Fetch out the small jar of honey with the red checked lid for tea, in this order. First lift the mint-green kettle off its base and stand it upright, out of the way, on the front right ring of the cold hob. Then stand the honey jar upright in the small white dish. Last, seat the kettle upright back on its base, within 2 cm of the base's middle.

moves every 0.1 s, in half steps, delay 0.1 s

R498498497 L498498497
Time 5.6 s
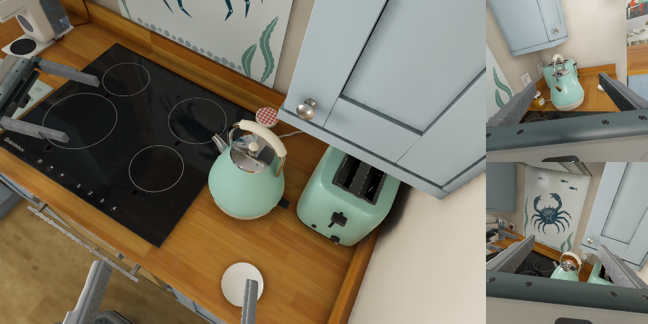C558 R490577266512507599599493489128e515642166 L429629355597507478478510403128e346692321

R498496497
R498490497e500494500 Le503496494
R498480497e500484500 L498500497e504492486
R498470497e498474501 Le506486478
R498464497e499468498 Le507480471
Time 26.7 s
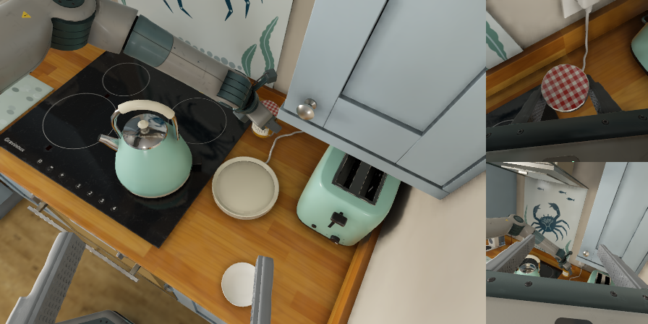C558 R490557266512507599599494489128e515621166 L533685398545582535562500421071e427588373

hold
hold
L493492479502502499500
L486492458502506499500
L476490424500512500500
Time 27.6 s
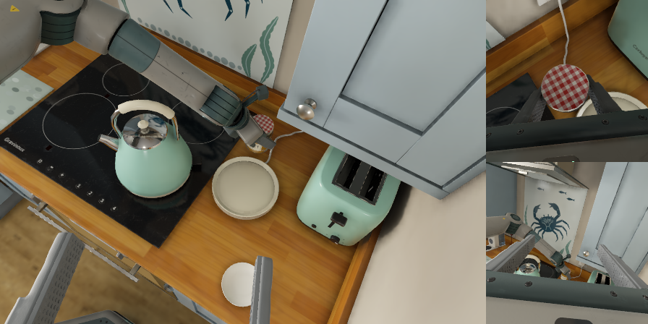C558 R490557266511507599599493489128e515622166 L528683381548582531554500416071e422588375

L466490361498522501500e498500501
L469492359498522501500e503506498
L471492358498522501500e515508494
L476492358500524500500e526504490
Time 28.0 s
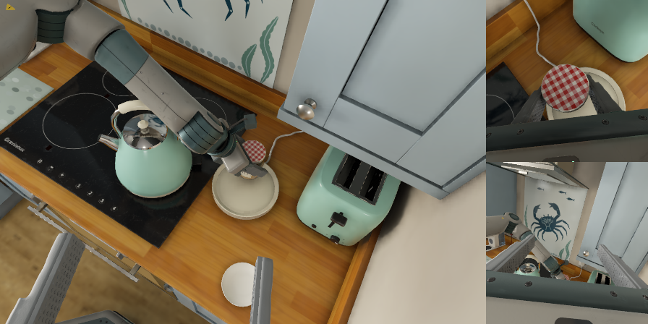C558 R490557266511507599599494489128e515622166 L523683358552582525543500410071e421587376

L479496356500524500500e536506487
L486496356500524500500e548510480
L488498355500524500500e555512476
L493500355500526500500e563516469
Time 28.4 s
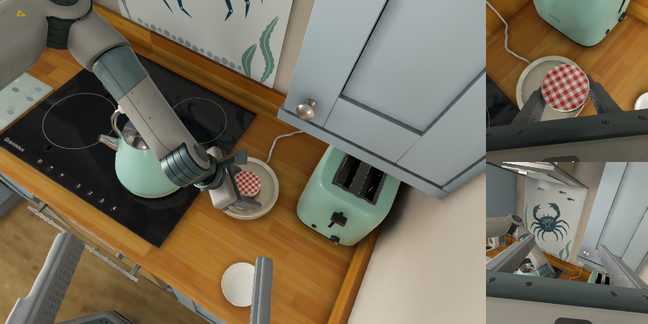C558 R490557266512507599599494489128e515622166 L520682335555582518531500405071e425589374

L496498358500526500500e569516464
L500500360498526501500e569514464
L501500371498524501500e571514458
L502500393500520500500e558512465
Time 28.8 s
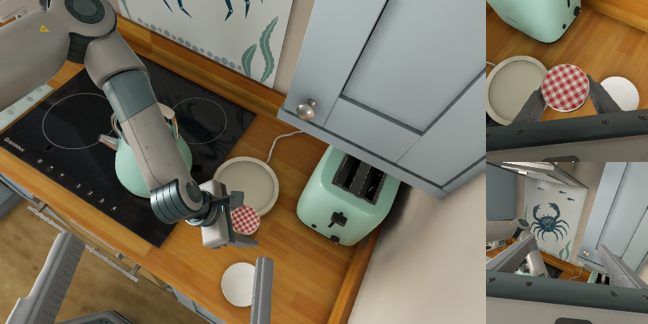C558 R490557266512507599599493489128e515622166 L519683312556582510517500401071e436591369

L502498421500514500500e545512470
L500496454e529506479
L499496478
hold
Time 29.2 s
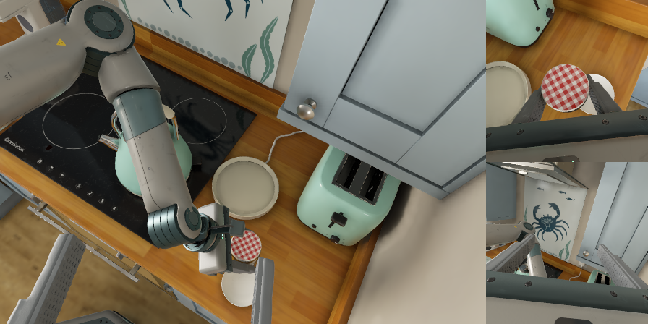C558 R490557266512507599599494489128e515621166 L520684300557582506509500400071e444593364

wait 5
L497496499
hold
hold
L498498485
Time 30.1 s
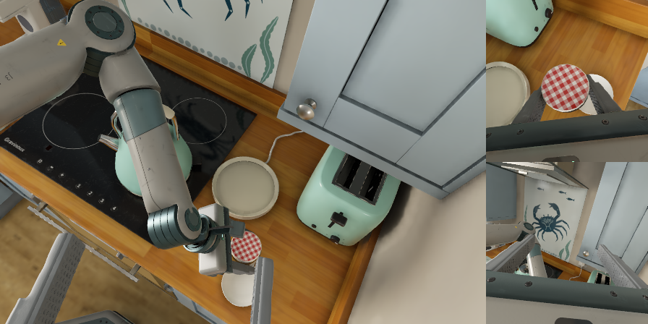C558 R490557266512507599599494489128e515621166 L520684300557582505509500400071e444593364

L500500468
L501502444
L501506433e552520457
L501516433e548524459
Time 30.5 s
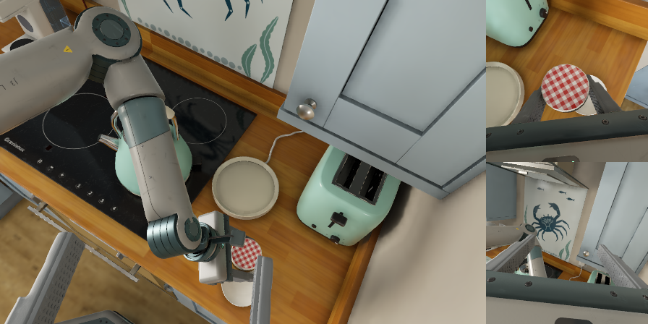C558 R490557266512507599599493489128e515621166 L520685294557582505509500400071e447595361

L499526445e540526464
L498530464e525528475
L497528483e514524483
L496518493
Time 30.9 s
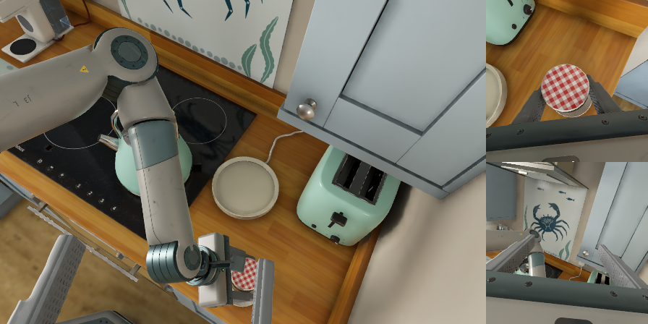C558 R490557266512507599599494489128e515621166 L521689286557582505509500400071e454599355

hold
hold
hold
L497500499500500500529
hold
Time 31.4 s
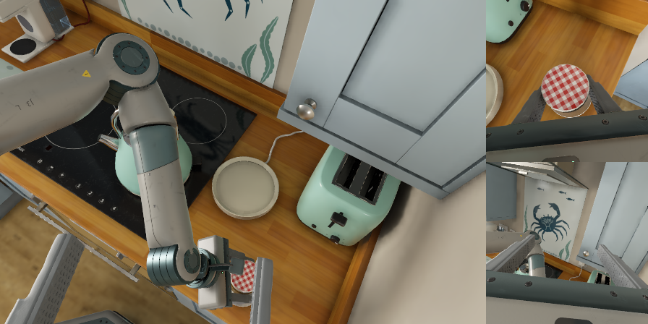C558 R490557266512507599599493489128e515621166 L520691286557582505509500400071e454601354

hold
hold
L497496499
L489482497
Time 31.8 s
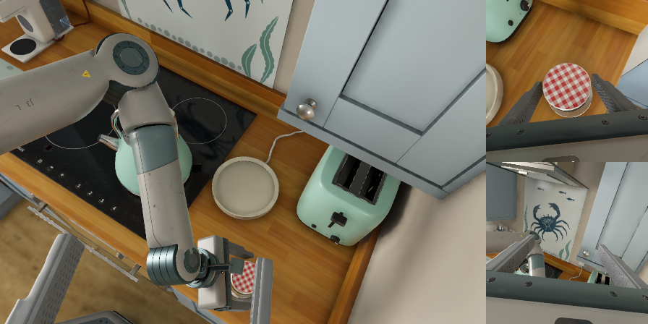C558 R490557266512507599599494489128e515622166 L520691286557582505509500400100e454601354

L479460496
L465430494e491458517
L452406500500500500497e483442523
L440390511500500500497e470428533
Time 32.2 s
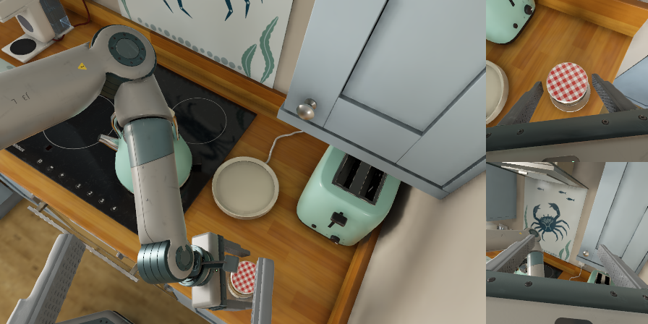C558 R490557266511507599599494489128e515622166 L517684286557582505509500400100e453599356

L436384529501500502496e450422546
Re499506498 L437388551500498504500e428420556
L440392568500498504497e405420564
L446398583500498504500e387424565
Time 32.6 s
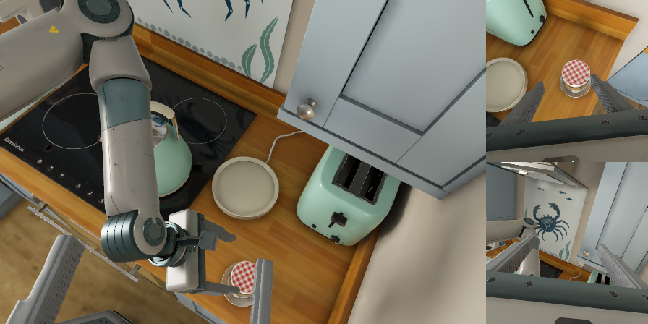C558 R490557266511507599599493489128e515622166 L507666291556583505509500400092e446586363

L449400590500498504497e373428564
L455404596498498505500e364438555
L456406598500498504497e360448548
L453412600500498504500e352466543
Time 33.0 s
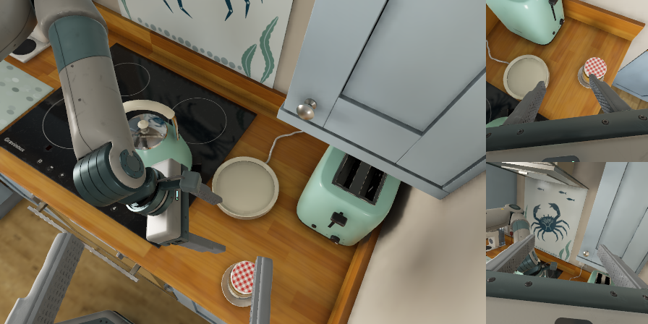C558 R490557266511507599599493489128e515622166 L499650307554584505510500401086e426574374

L444418600e348484535
L435424601499498503500e343500526
L428430600501498502497
L419436598
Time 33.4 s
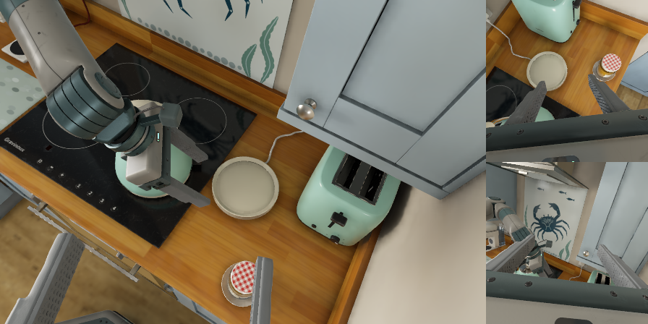C558 R490557266511507599599493489128e515622166 L490636324553585506511500401083e399570381

L413444594500498500500
L405452592501498497500
L397458587501496497500
L391466584503496496500
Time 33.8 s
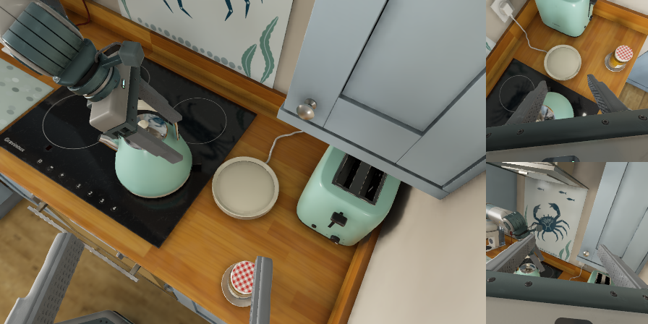C558 R490557266511507599599493489128e515622166 L476627341553584506512499401083e372577382

L388470578502498495497e353586454
L387476572502498495500e360592445
L390482566502498495500e379590439
L409488551502498495500
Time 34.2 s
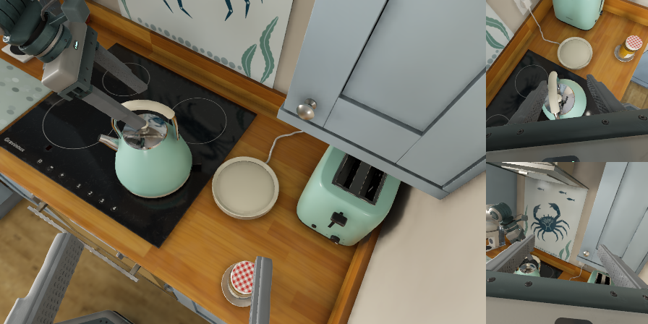C558 R490557266511507599599493489128e515622166 L457622354556582507513499401080e346591375

L433492535
L461494520
hold
hold
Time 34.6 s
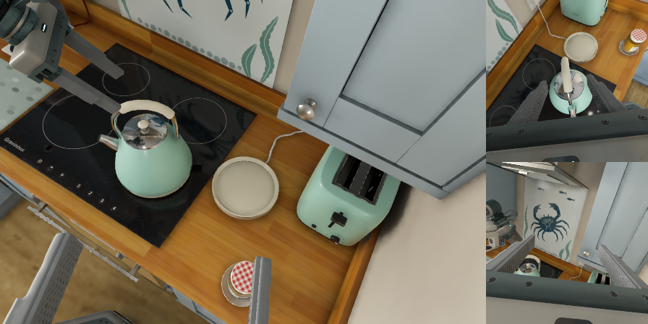C558 R490557266511507599599493489128e515622166 L447621361558581508514500401080e332602367

hold
hold
hold
hold
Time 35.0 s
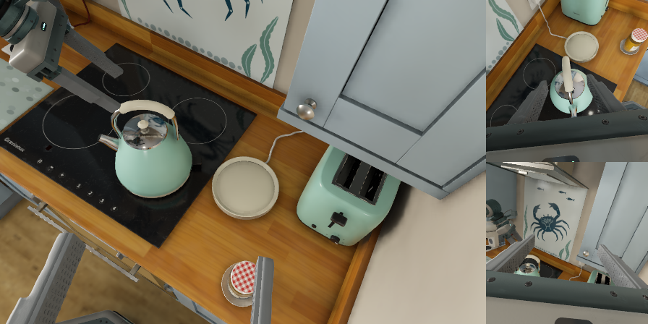C558 R490557266512507599599494489128e515622166 L447621361558581508514500401080e331602367

L508510498
L520526498500500500496
L533546502
L543558503502500499491e521490513
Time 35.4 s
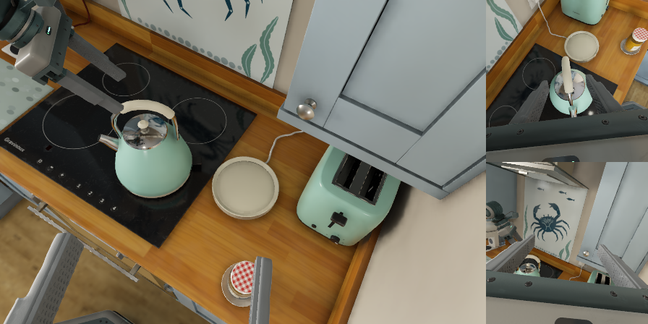C558 R490557266512507599599493489128e515622166 L449624361558581508514500401076e332601367

L546564504
L546562504502498499494
L538552502
L530542500
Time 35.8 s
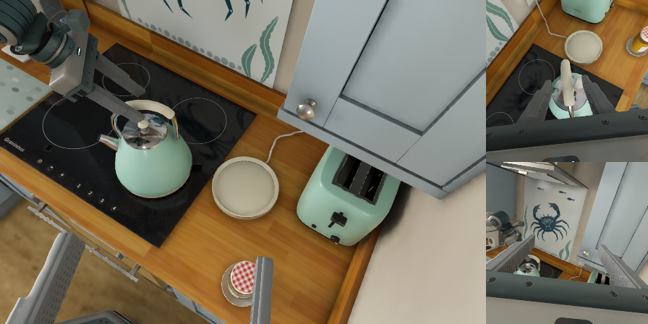C558 R490557266512507599599494489128e515622166 L457635362557581508514500401061e335599369

L518524499
hold
L501502497
L498500497500500500460
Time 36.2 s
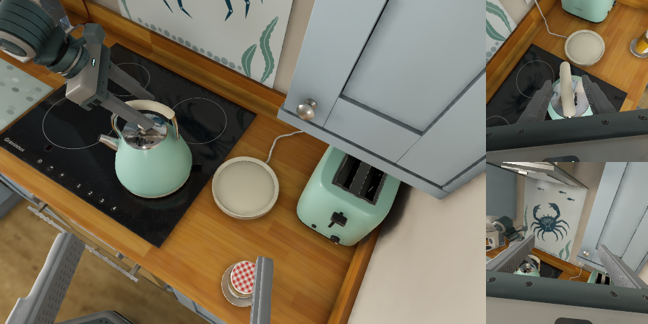C558 R490557266512507599599494489128e515622166 L460639363558581509515500401061e338597371

L496498497500500500460
L496498497500500500460
L498498497500500500479
L498494497
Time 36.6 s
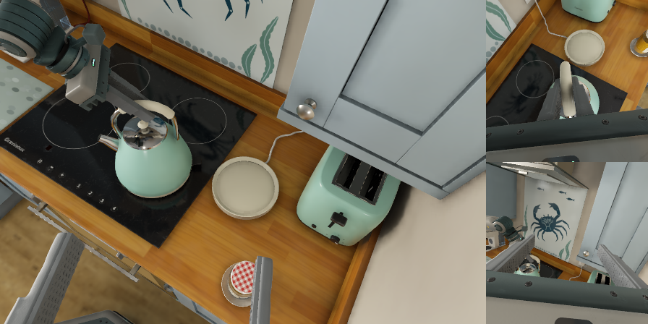C558 R490557266512507599599493489128e515622166 L460639363558581509514500401021e338597371

L498482497
L498468497
L498456497
L500448496e513498507
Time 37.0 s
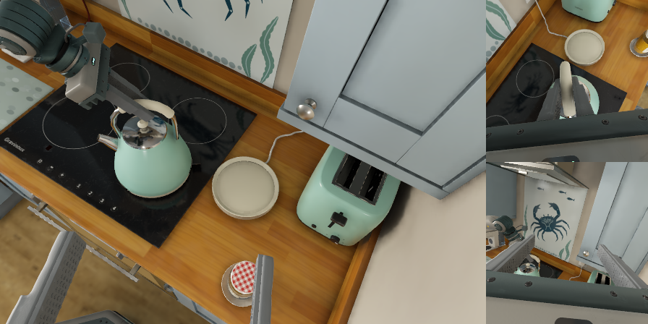C558 R490557267511507599599494489128e515622166 L460638363557582508515500401021e338597371

L497450495
hold
L495476496
hold
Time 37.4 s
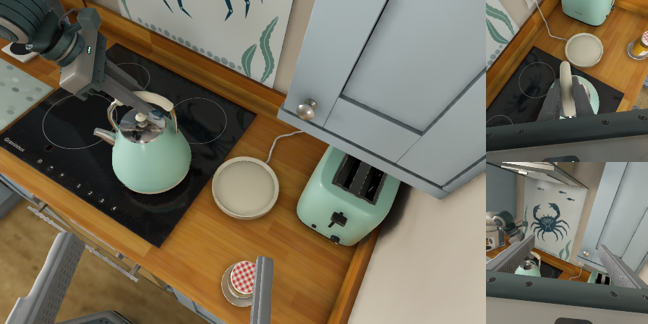C558 R490557266512507599599494489128e515622166 L460633363557582508515500401021e340597372

hold
hold
hold
hold
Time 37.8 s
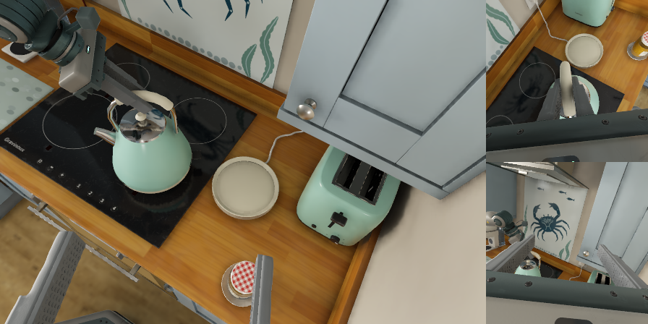C558 R490557267512507599599494489128e515622166 L460632363557581508515500401021e339597372

L497488495
L496490493
hold
hold
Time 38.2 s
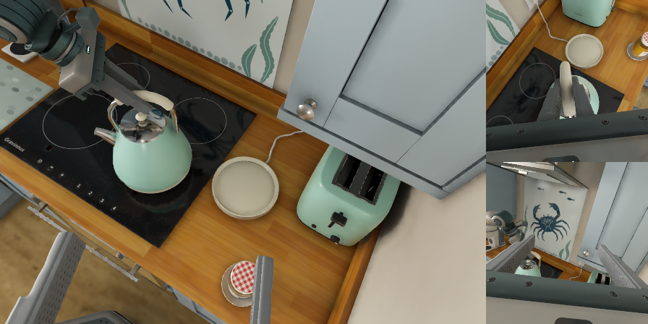C558 R490557266512507599599494489128e515622166 L460632363558581509515500401021e339597372

hold
L514488492500506500500
L536488487498514501500
L569486480498526501500
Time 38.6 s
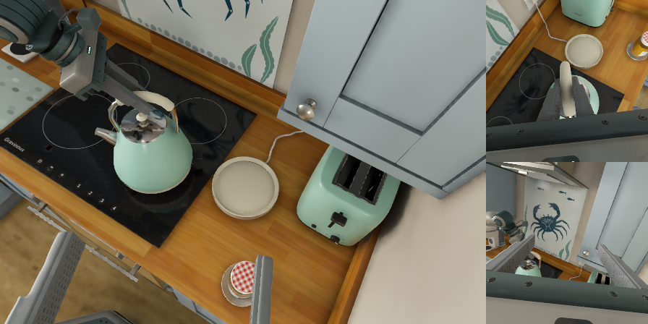C558 R490557266512507599599493489128e515622166 L461632362558581507513500401021e340596372

L597484476502534499500
L617484471503540501500
L627484468503542501500
L630482466501544502500
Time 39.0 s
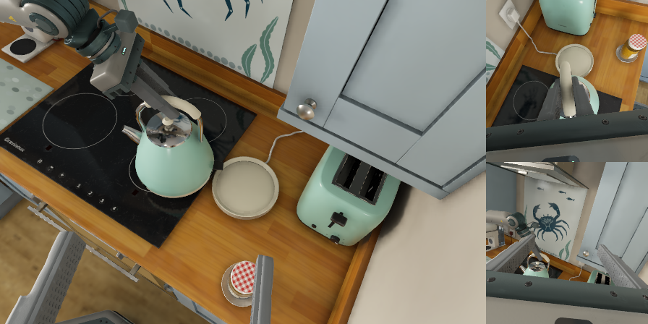C558 R490557266512507599599494489128e515622166 L478632359558581495493500400021e353588378

L628482467502542499500
L622482469502540499500e636434514
L610484468502536499500e631440505
L598486470503530501500e621452499
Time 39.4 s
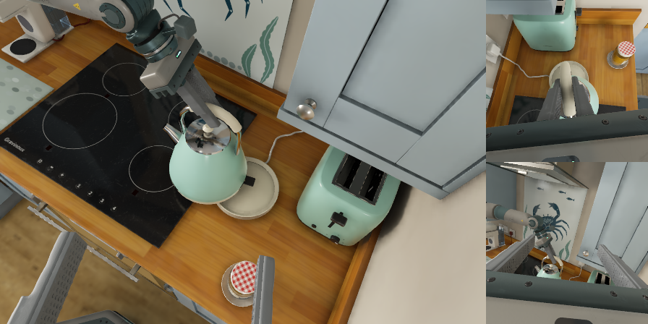C558 R491557266512507599599494489128e515622166 L499631354555581481468499405021e375577382

L586488470503524501500e609462494
L577492471502518499500e598472491
L569494471502514499500e590478489
L553502475502510499500e578486488
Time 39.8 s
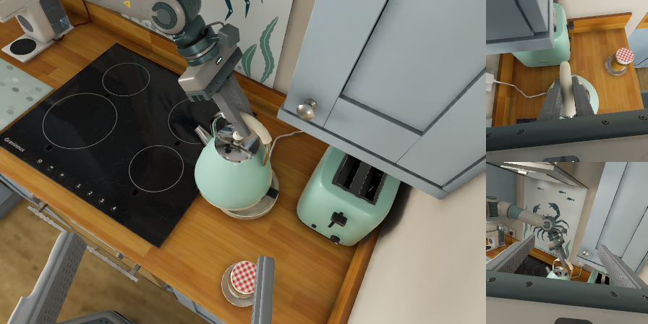C558 R491557266512507599599494489128e515622166 L515632349552581473455499411021e393570381

L538510481503508501500e557494491
L519514489e540500494
L505516493e528506496
Le517502497
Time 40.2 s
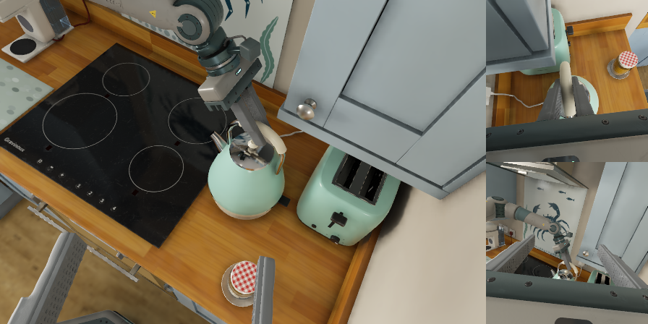C558 R491557266512507599599494489128e515621166 L522635346551581472451500413021e403569380

L494498497
hold
hold
hold
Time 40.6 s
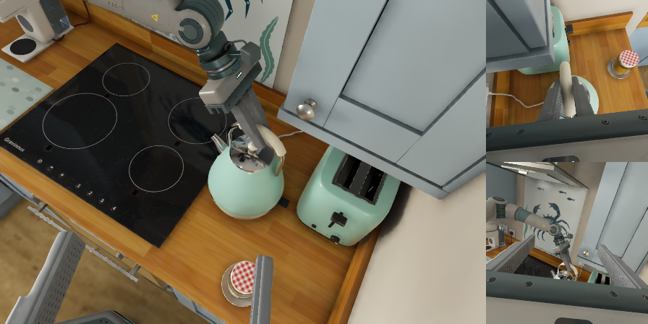C558 R490557266512507599599493489128e515622166 L522637346551581472451500413021e404569380

hold
L498498497500500500534
hold
hold
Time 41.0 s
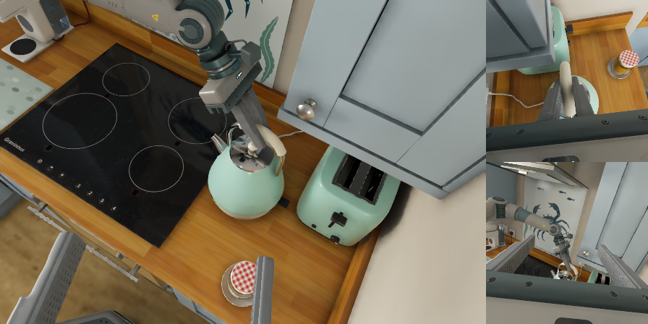C558 R490557266512507599599494489128e515622166 L522636346551581471451500413036e404569380

hold
L491496500
L485480506
L470458512500500500504
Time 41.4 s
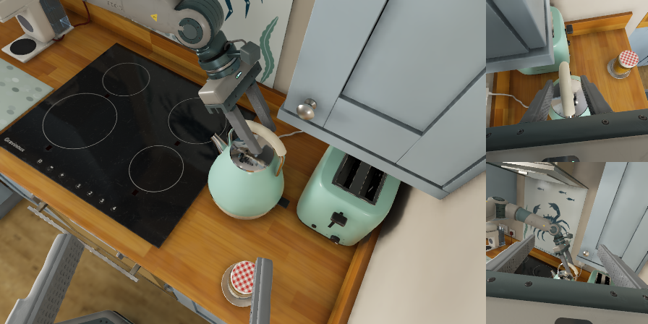C558 R490557266512507599599494489128e515622166 L521636346551581472451500413055e404569380

L452436520
L432426531500500500516
L417424540
L407434547500500500518
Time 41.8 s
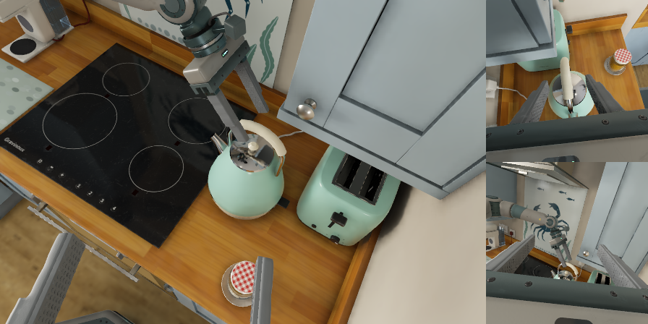C558 R490557266511507599599493489128e515622166 L514627351551581472451500413075e396569381

L405444546
L416456542501502502507
L433466533501502502500
L456478520
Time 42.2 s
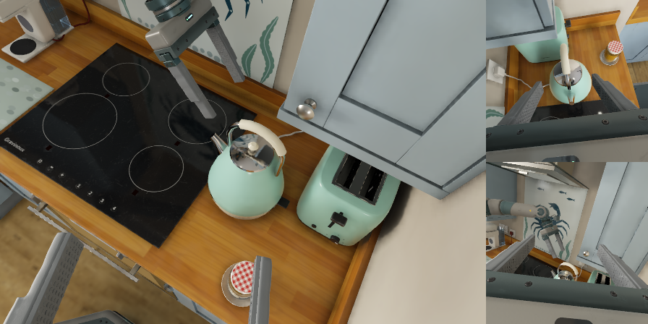C558 R490557266511507599599493489128e515622166 L499618359551581472451500413100e381572382

L477488508
hold
hold
hold
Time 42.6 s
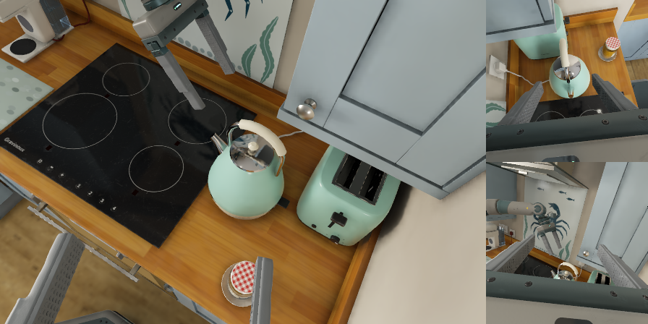C558 R490557266512507599599494489128e515622166 L495616361551581471451500413100e377574382

hold
hold
hold
hold
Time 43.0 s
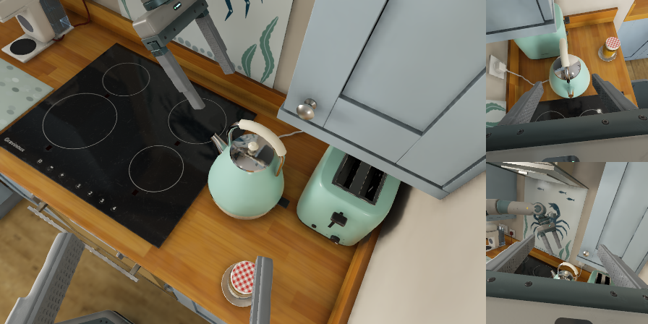C558 R490557266512507599599493489128e515622166 L495616361551581471451500413100e376574382

hold
hold
hold
hold
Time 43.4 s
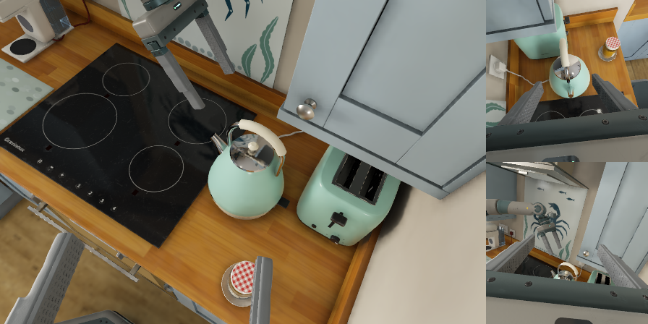C558 R490557266511507599599493489128e515622166 L495616361551581471451500413100e376574382

done
